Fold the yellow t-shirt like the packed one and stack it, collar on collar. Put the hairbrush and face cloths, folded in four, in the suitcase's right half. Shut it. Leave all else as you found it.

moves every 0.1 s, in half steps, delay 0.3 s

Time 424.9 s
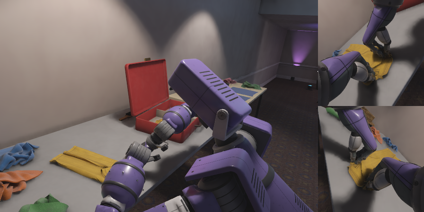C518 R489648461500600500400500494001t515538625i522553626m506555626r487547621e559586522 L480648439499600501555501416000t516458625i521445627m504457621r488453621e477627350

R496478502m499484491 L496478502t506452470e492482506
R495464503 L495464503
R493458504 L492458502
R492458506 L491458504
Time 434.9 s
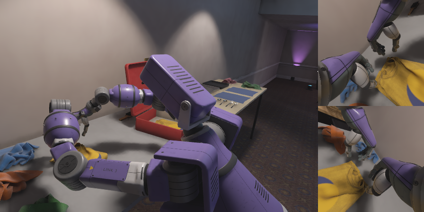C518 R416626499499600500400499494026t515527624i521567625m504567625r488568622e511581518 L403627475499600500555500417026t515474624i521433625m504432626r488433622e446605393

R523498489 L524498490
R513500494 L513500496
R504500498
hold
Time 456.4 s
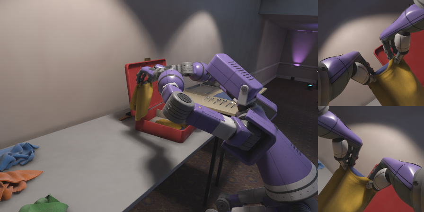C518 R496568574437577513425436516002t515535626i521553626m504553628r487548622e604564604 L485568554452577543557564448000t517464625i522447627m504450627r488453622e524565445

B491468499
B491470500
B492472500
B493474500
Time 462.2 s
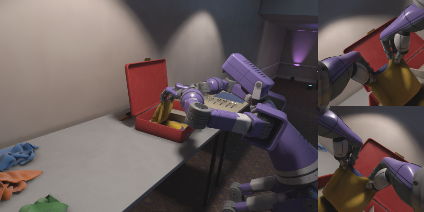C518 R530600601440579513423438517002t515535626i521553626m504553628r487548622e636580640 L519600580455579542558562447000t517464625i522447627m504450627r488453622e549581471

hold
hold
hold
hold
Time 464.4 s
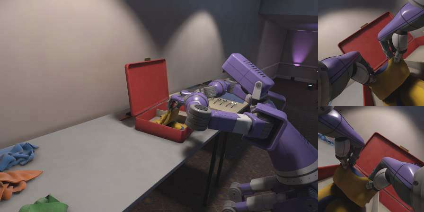C518 R542611596449586511416448518002t515535626i521553626m504552628r487548622e638581642 L531611575462586535563552442000t517464625i522447626m504450627r488453622e549583469

R522524489498500492500 L522522489495500494500
R522524489498500492500e499500498 L522522491495500494500
R522524489497500490500e499496498 L522524491495500494500
R522522491497500490500 L521524492493500495500
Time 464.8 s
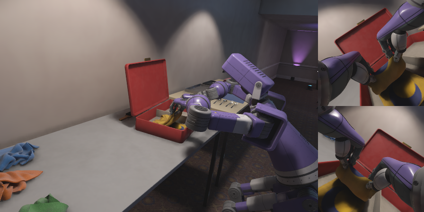C518 R547616594454588510414453519002t515535626i521553626m504552628r487548622e639583642 L536616573466588532565547440000t517464625i522447626m504450627r488453622e549583469

R522524491498500492500 L520522490493500495500
R520522490498500492500 L522522489495500494500
R520524490499500489500 L522526489494500492500
R520524490499500489500 L521526492494500492500e499498503
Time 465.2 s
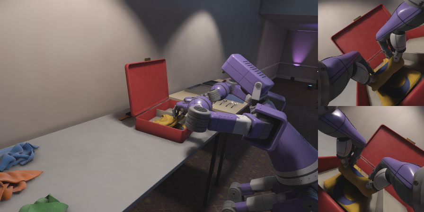C518 R552621592460591509411459520002t515535626i521553626m504552628r487548622e639583643 L541621571469591528567541438000t517464625i522447626m504450627r488453622e549584469

R520524490497500490500 L519524493494500492500
R518522491498500492500 L517520494493500495500
R513518496498500492500 L514518493493500495500
R509512496 L509512496
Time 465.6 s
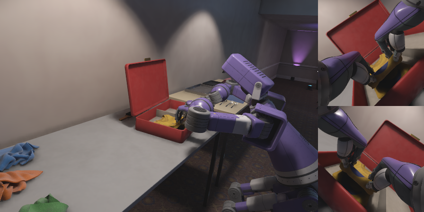C518 R556626589466594508409465520002t515535626i521553626m504552628r487548622e639584643 L545627569474594524569535437000t517464626i522447626m504450627r488453622e549585470

R505506497 L505506497
R502502499499500498500 L502502499
hold
hold
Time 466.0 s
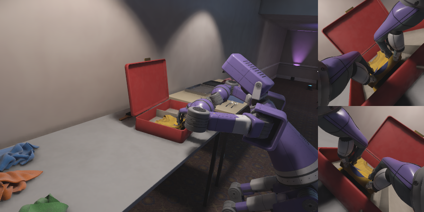C518 R559630588469595507407469521002t515535626i521553626m504552628r487548622e639585643 L548630567477595521570531435000t517464626i522447626m504450627r488453622e549586470

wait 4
R493490504502500504500 L493488504504500503500
R484478508502500508500 L481476507505500506500
R472464511503500514500 L471464510509500509500
R465456515504500518500e502484499 L467456514512500512500
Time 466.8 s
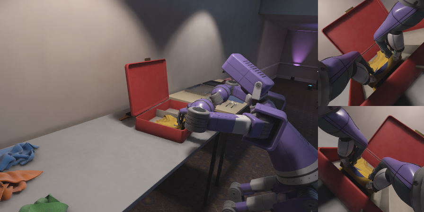C518 R559630588470595507407469521002t515535626i521553626m504552628r487548622e639585643 L548630567477595521570531435000t517464626i522447626m504450627r488453622e548586471

R463452516504500518500 L463454516513500514500
R461450517504500518500 L459452516513500514500
R461454519503500516500 L459454516511500513500e502490495
R461454519503500514500 L460452518511500513500e502484499
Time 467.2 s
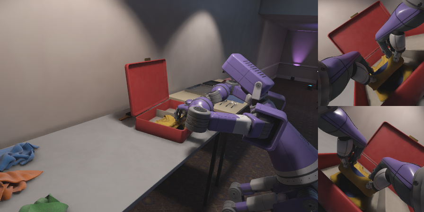C518 R553623591461592509410460520002t515535626i521553626m504552628r487548622e639584643 L543623570471592527568539438000t517464625i522447626m504450627r488453622e549585469

R460454518502500513500 L460454518509500509500
R460454518503500510500 L460456518508500507500
R458454518503500510500 L458454518508500507500
R459456520503500510500e493486490 L458456518506500508500
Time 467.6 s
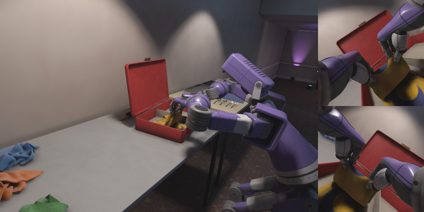C518 R544613595451586511416450519002t515535626i521553626m504552628r487548622e639581642 L534613574463586534563551441000t517464625i522447626m504450627r488453622e549583469

R457456521501500511500e493486495 L456456519506500508500
R457456521503500510500e489486492 L456456519508498507500
R457458521502500508500 L456458519505498506500
R456458519502500508500 L458458518504500505500
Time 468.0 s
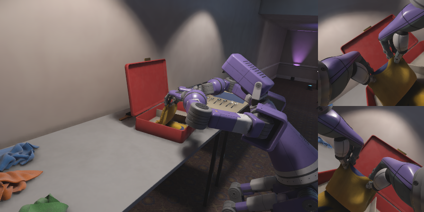C518 R535603599445583512419444518002t515535626i521553626m504553628r487548622e637579641 L524603578458582538560557444000t517464625i522447627m504450627r488453622e549581470

R456454519 L456454519504500505500
R457456521500500504500 L454456520504500505500e501482520
R454462520500500504500 L455464522e501482524
R450470525 L449470523502500504500e500486527
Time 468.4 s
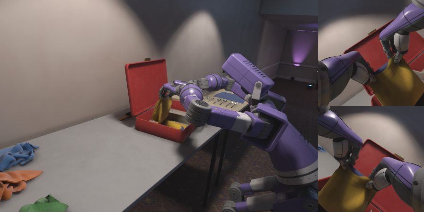C518 R526594603440579513423439517002t515536626i521553626m504553628r487548622e634577639 L515594582455579541558561446000t517464625i522447627m504450627r488453622e549578473

R449488523502500504500 L449488523
R452500524 L451500522
R462512519 L462512519
R475510512 L475510512
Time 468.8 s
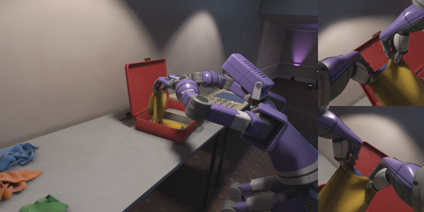C518 R516586608438578513424437517002t515536626i521553626m504553628r487548622e629574635 L505586587453577543557563447000t517464625i522447627m504450627r488453622e549575478

R487504506 L487504506
hold
hold
hold
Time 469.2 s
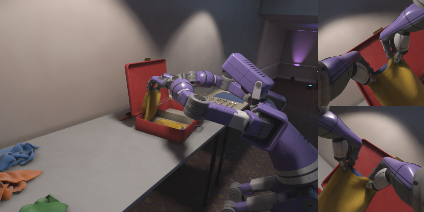C518 R508587612438577514425436517002t515536626i521553626m504553628r487548622e624575632 L497587591453577543557564448000t517464625i522447627m504450627r488453622e548576484

R507506496 L506506495
R513512494e510498506 L512512492
R520518490 L520518490
R525522488 L525520488
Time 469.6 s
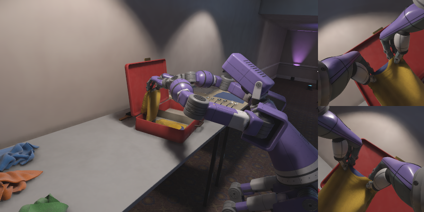C518 R507587612437577514425436517002t515536626i521553626m504553628r487548622e624576632 L496587591453577543556564448000t517464625i522447627m504450627r488453622e548576484

R527522487 L526522485e500506478
R526524485 L527524487
R526524485499500498500 L526524485
R527522487 L527522487499500498500
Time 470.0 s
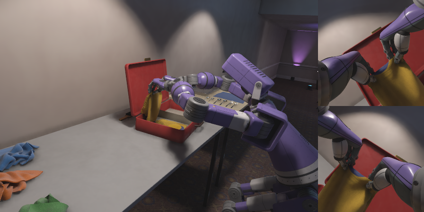C518 R511591610437577514425436517002t515536626i521553626m504553628r487548622e626577634 L500591589453577543556564448000t517464625i522447627m504450627r488453622e548579481

R527522487498500496500 L527522487498500496500
R527524487 L527522487
R526522485500500496500 L526524485499500498500
R526524485e510502506 L526524485497500499500
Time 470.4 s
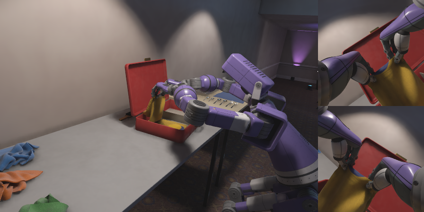C518 R517595607438577514425436517002t515536626i521553626m504553628r487548622e629580637 L506596586453577543557564448000t517464625i522447627m504450627r488453622e548581477

R527524487500500496500 L527524487496500497500
R526524489500500496500 L525524488496500495500e502500490
R525524488497500495500 L523524489e502500490
R524526486497500495500 L523526489497500495500
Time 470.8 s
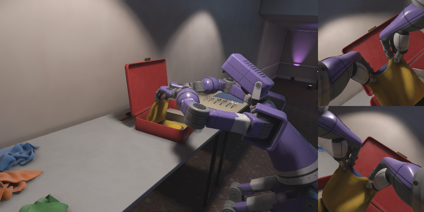C518 R522600604439578513423438517002t515536626i521553626m504553628r487548622e631581638 L511601583454578542557562447000t517464625i522447627m504450627r488453622e548583474

R524528486499500494500 L525528488496500495500
R523528489499500494500 L522526487496500495500
R522528489499500494500 L522526487496500495500
R521528488499500494500 L523528489495500494500
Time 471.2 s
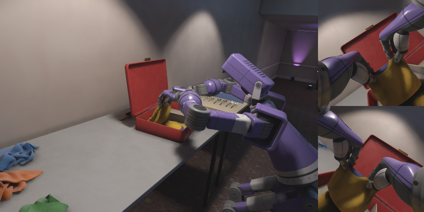C518 R528606601442581513421441518002t515536626i521553626m504553628r487548622e633582640 L517606580456580540559560446000t517464625i522447627m504450627r488453622e549584472

R522526487499500494500 L523528489495500494500
R523526489499500494500e506500504 L523526489496500495500
R523526489499500494500 L523526489496500497500
R523526489499500494500 L523528489496500495500
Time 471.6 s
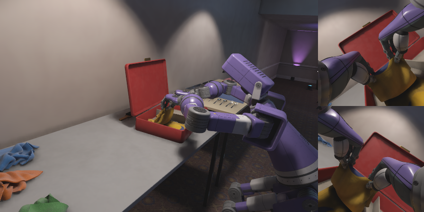C518 R533612599445583512419444518002t515535626i521553626m504553628r487548622e634585640 L522612578459583537561556444000t517464625i522447627m504450627r488453622e549586470

R523528489499500494500 L522528489496500495500e500506496
R523528489497500495500 L522528489497500495500e501500493
R522528487497500495500 L522528487497500495500e502504495
R522526487499500494500 L522526487496500495500
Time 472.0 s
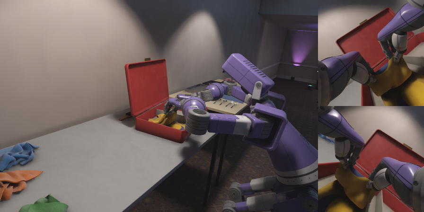C518 R538617596449585512417448519002t515535626i521553626m504553628r487548622e635586641 L527617575461585535563552442000t517464625i522447626m504450627r488453622e549588469

R521528488499500494500 L523528489
R522528489499500494500 L522526489496500497500
R522526489499500494500 L522526489496500495500
R520524490499500494500 L520524490496500495500
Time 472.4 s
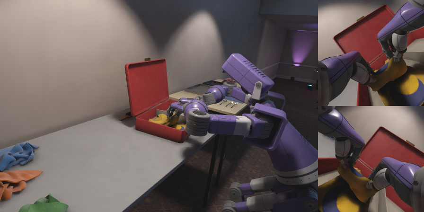C518 R543623593452587511415451519002t515535626i521553626m504553628r487548622e636588641 L532623572464588533564548441000t517464625i522447626m504450627r488453622e549589467

R514518493497500495500 L514518493496500495500
R511514495 L511512495
L505506497
R502502499
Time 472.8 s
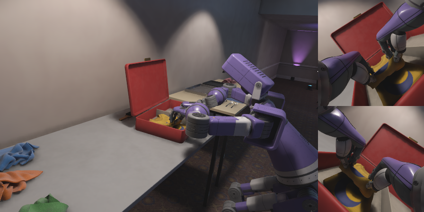C518 R547629591456589510413455520002t515535626i521553626m504553628r487548622e636590642 L536629570466589531565545440000t517464625i522447626m504450627r488453622e549591467

L500500500
L500500500
hold
hold
hold
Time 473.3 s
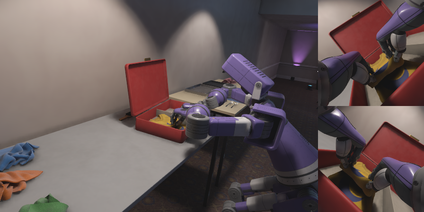C518 R549631590457590509412456520002t515535626i521553626m504552628r487548622e636591642 L538631569468590530566544439000t517464625i522447626m504450627r488453622e549592467

hold
R502502499e500494500 L502502499
R504506498 L504506498
R505510497501500502500 L505510497503500501500
R508512498502500504500 L506512499504500503500
R508512498 L508512498
R506510499501500502500 L508510498501500502500
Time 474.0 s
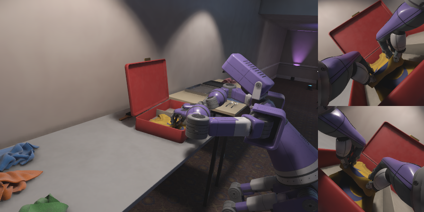C518 R549631590457590509413456520002t515535626i521553626m504552628r487548622e636591642 L538631569467590530566544439000t517464625i522447626m504450627r488453622e549592467

R504508500 L504508498
R504506500499500503500 L502506499501500502500
hold
R500502500500500500500 L502502499
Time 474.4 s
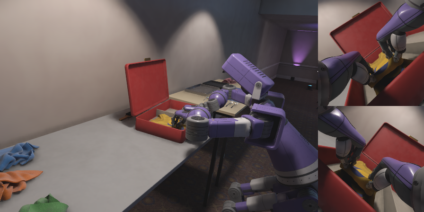C518 R550634590455589510414454519002t515535626i521553626m504552628r487548622e637593642 L540634569466589531565546440000t517464625i522447626m504450627r488453622e549594467

hold
hold
hold
R500498500498500496500t506547474i497473486m501483490r500501500 L498496501498500496500t505454474i497527486m501514491r500498500
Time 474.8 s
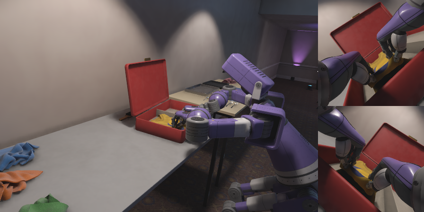C518 R551634590454588510414453519002t515535626i521553626m504553628r487548622e637594642 L540634569465588532565547440000t517464625i522447626m504450627r488453622e549595467

R500496500499500494500t503526488i499490494m500497495r500509501 L498494501496500495500t501475489i499509495m500501496r499491500
R500496500499500494500t500499497i500509499m500512498r500516500 Lt499502497i499491498m500488498r499479502
R500498500t500489499i500514499m500517500r500518499 L502500499499500498500t498513499i500484500m500483499r500485500
Rt500485500i500516499m500515499r501512499 Lt498516500i499485499m500483500r501491499
Rm500508499r501507500 Lm500489500r501494499
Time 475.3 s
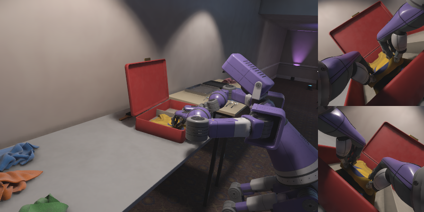C518 R551634590456589510413455520003t515536626i521553626m504554627r487551622e637593642 L540634569467589530566545439001t517463625i521446627m504449626r488450622e549594467

Rt500496500i500504500m500501499 Lt500504500i500498499m500497500
R500496500i500499500r500501500 L500498500499500498500t500499500i500501500m500501500
R504488498500500496500t500501500 L502488499496500495500i500502500e499480503
R507476496497500490500 L505474497492500493500t500499500e499466503
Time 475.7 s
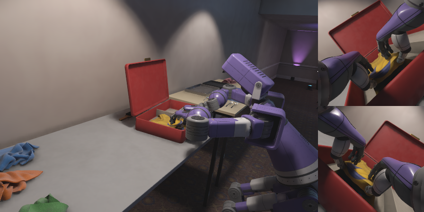C518 R551634590457590510412456520032t515524624i521570625m504571626r488569622e637592642 L540634569468590530566544439032t515476624i521429625m504429625r488434622e549594467

R509462496497500484500 L508462494488500488500e501460506
R510452497495500480500e500448496 L508454494487500486500e504454507
R507448501497500484500e505448497 L505448496489500487500
R504448507498500487500 L498446496491500491500
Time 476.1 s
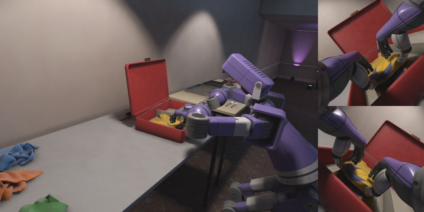C518 R551631589460591509411459520031t515524624i521570625m504570626r488569622e637590642 L540631568470592527567540438030t515476624i521430625m504430625r488430622e549590467

R500450513497500490500 L490448494492500493500
R498450519497500490500 L484450490495500494500
R497452521498500492500 L478452486495500494500
R494454525498500492500 L474456484495500494500
